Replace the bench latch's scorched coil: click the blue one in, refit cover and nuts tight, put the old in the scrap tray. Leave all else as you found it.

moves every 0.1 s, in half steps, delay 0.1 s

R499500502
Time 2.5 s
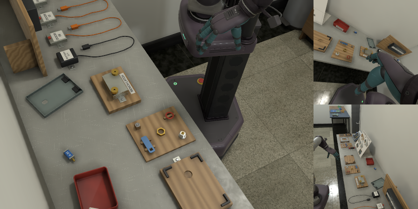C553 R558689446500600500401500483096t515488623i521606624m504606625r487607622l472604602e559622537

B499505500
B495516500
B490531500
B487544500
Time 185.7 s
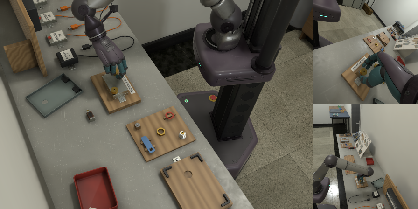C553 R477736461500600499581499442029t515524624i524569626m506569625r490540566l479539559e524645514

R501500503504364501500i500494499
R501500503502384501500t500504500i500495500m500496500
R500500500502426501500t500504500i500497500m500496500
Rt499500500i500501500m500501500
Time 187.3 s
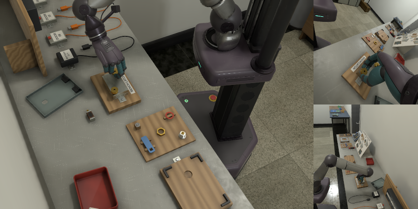C553 R477736461500600501563500422017t514530624i524562625m506563624r490540558l479540552e524644514

R502498501500638500500r500501499l500501499
R502498501500638500500
R501498503499638502500
R501500503499636502500r500502499
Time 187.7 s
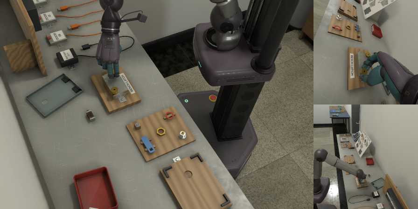C553 R477736461501600501486501401017t515530624i524562625m506562625r490541557l478541551e542635515

R501500503499614502500
R501498503499588502500
R501498503499566502500
R502498501501556503500
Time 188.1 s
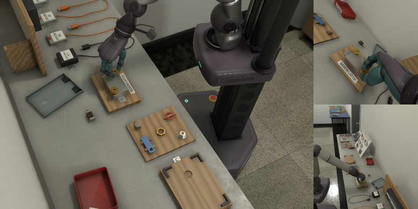C553 R477736462501600500429501430017t515530624i524562625m506563625r490543556l478542551e557630511

R502500501501554503500
R502500501500552500500
R500500500498552499500
R500500500500552500500
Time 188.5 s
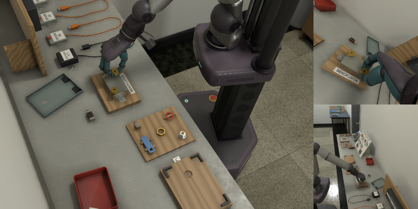C553 R477736462501600500410501456017t515530624i524562625m506563625r490543556l478542551e562629506

R500498500500550500500
R499498502499550502500
R499500502499560502500
R499500502502578501500
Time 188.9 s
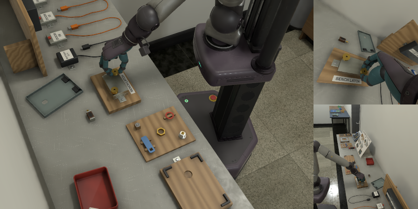C553 R477736461501600500401501485017t515530624i524562625m506563625r490543556l478542551e567630498

R499498502502596501500
R499498502502614501500e521542379
R499498502501628503500
R499498502501636503500
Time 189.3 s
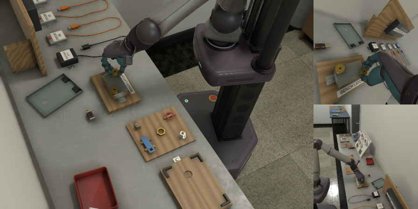C553 R477736461500600500409500542017t515530624i524562625m506562625r490543556l478542551e571633483

R501498503500638500500
R501500503498638499500
R501500503499636497500
R501500503499636497500
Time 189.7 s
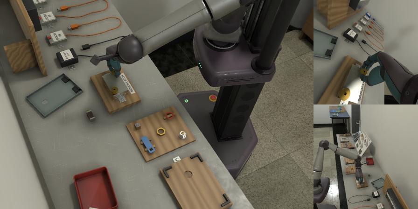C553 R477736461499600500469500595017t515530624i524561625m506562625r490543556l478542551e567645461

R501500503499638497500m499494497
R501500503499638497500
R501500503499632497500t503511497i499497499m500495498
R501500503497596497500t501504499i500499500m500498500
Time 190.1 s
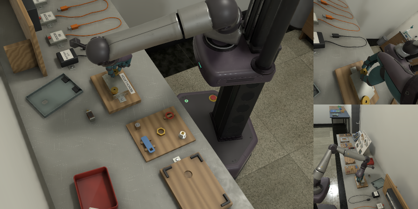C553 R477736462499600501548500588017t515530624i524561625m506562625r490543556l478542551e552658451

R501500503497550497500t500499500i500501500m501501500
R502500501496480499500t500497500i500503500m500503500
R502500501496422499500t500495500i500505500m500505500
R503500499498382499500m500504500
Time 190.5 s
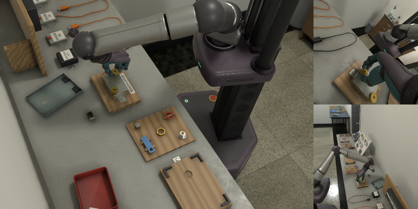C553 R477736462499600501565500576021t514528624i523563625m506565625r490543556l478542551e544663451

R504498501501368498500i500504500m500503500r500499502l500499501
R502498501501364498500r500499504l501497503
R502500501501362498500i500502500m500501500l500498505
R502500501500362500500t501500500r500499507l500499503
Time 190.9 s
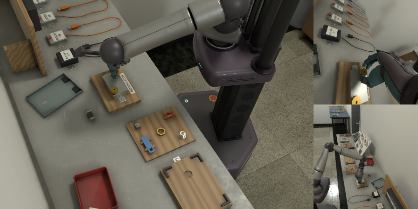C553 R477736462500600500493500600029t514524624i523568625m506569625r490542559l479539553e559653454

R502500501500362500500r500499505l500500502
R504500501500362500500r500499505l501500502
R504502500500362500500
R504502500500370500500l500500502
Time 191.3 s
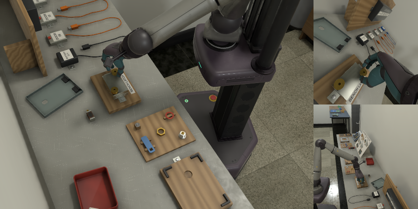C553 R477736462501600500422500563029t515524624i524569625m506569625r490540565l479539557e570640470

R504502500498380499500l500500502
R504500500497396501500
R502496501497418501500
R501496503499436504500l500500501
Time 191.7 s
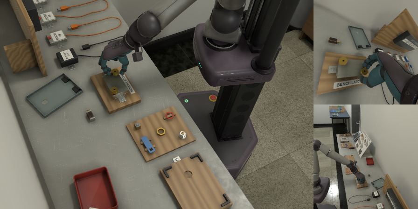C553 R477737461501600500400501498029t515524624i524569625m506569625r490540566l479539559e569631491

R499496502499448502500
R501498503499452502500
R501498503498452499500
R500496504498452499500
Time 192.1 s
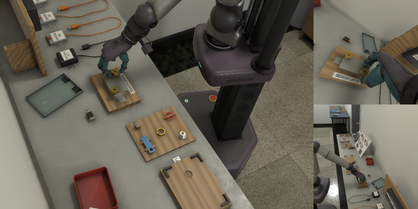C553 R477737461500600501406501466029t515524624i524569625m506569625r490540566l478539560e565630501

R500496504500450500500
R501498503499448502500
R502498501499448502500
R500498500497448501500
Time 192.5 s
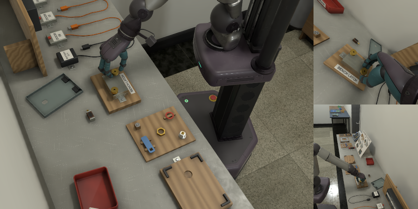C553 R477737462500600501420501440029t515524624i524569625m506569625r490540566l478539560e561629508

R499496502498436499500
R499498502498414499500
R499498502498392499500e423522522
R501498503497376501500
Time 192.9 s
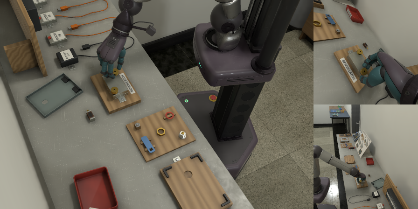C553 R477736461501600501452501412029t515524624i524569625m506569625r490540566l478539560e554631513

R501498503497366501500
R501500503500364500500
R500500504500362500500
R502502505500364500500
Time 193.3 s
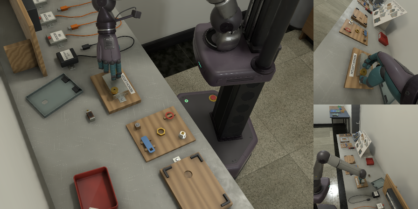C553 R477736461500600500529500404029t515524624i524569625m506569625r490540566l478539560e537637516

R502502505500364500500
R501502503502364501500
R501500503502362501500t500505500i500496500m500495500
R501500503502362501500e449546439
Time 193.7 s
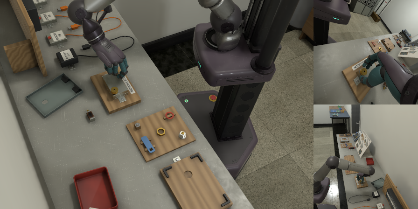C553 R477736461500600499590500456029t515524624i524569625m506569625r490540566l478539560e521647514

R502500501503376499500
R502500501504418500500t500504500i500496500m500496500
Rt500499500
Rt500504499i500499500m500499500
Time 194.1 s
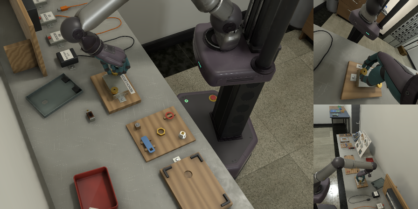C553 R477736462501600499598499518020t516528625i524564625m506563625r490540566l478539560e514654505

Rt500509497i499499499m500497498r500500497l501500498
Rt500515496i499496499m500495498
Ri499496499m500495498r500500497l501500497
R502498501499532502500i500495499m500494498r500500497l501500497
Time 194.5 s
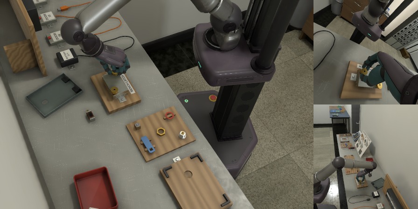C553 R477736462500600500598500521017t516530624i523563625m506562625r490540563l479539558e514654504

R502498501499576502500
R504498501500614500500t500512497r500500497l500500498
R502498501500630500500t500508498i499498499m500496498r500500497l500500498
R502498501498636499500l500500498
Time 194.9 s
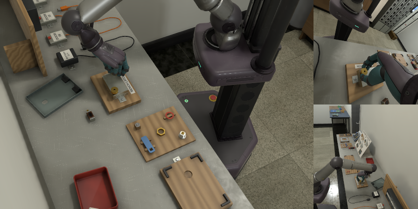C553 R477736462500600501597500475017t515530624i524562625m507563625r491540560l479539555e516651508

R502498501497636501500r500501497l500501498
R502498501497636501500t501509498l500501498
R500498500500636500500
R499498502500636500500t501511497r499501499l500501499
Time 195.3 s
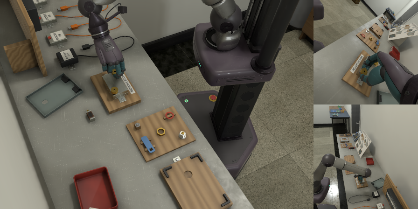C553 R477736461500600500548500412018t515529624i523562624m507563625r491541557l479540552e527642516

R499498502500636500500t501512496i500497499m499495498
R501498503499636502500t501511497i500498499r499501499l500501499
R501498503499636502500t501512497i500497499r500502499l500501499
R501498503499616502500t501513496i499496499m500494498
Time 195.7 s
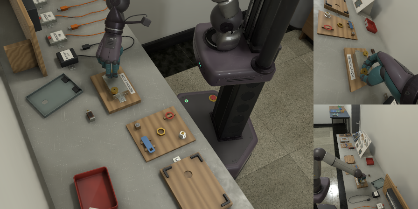C553 R477737461501600501469501405017t515530624i523562624m506563625r490542556l478541551e545633515

R499498502499590502500
R499498502501568503500t502512497m500493498
R499498502501558503500t501509498i500497499m499494498
R499498502501554503500t501508498
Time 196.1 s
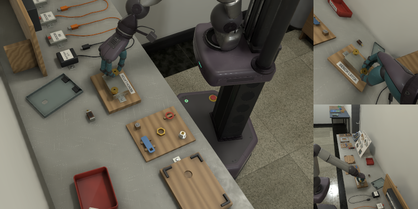C553 R477737462501600500424501435017t516531624i523563625m507563625r490543556l478542551e558630511

R499498502499552502500m500495498
R500498500500550500500
R500498500498550499500i499498500
R499498502500550500500
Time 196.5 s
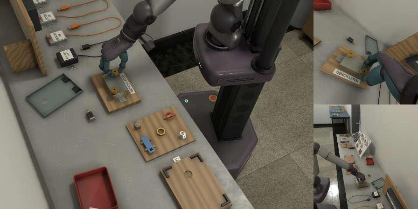C553 R477737461501600500408501461017t516530624i524562624m507563625r490543556l478542551e563629505

R501498503499550502500t501510497i499497499
R499498502500554500500t501511497i499496499m499494498
R499500502500572500500t501508498i500497499m499495498
R499498502502592501500
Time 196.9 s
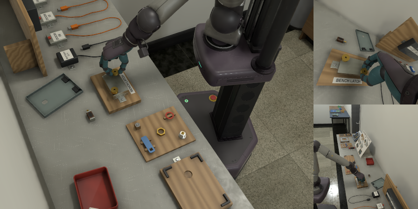C553 R477737461501600500400501492017t516530624i523562625m506563625r490543556l478542551e567630497

R499498502501610503500t501509498e512530402
R499498502501624503500t501511497m500494498
R500498504499632502500t501513497i499496499
R501498503500636500500t501514496
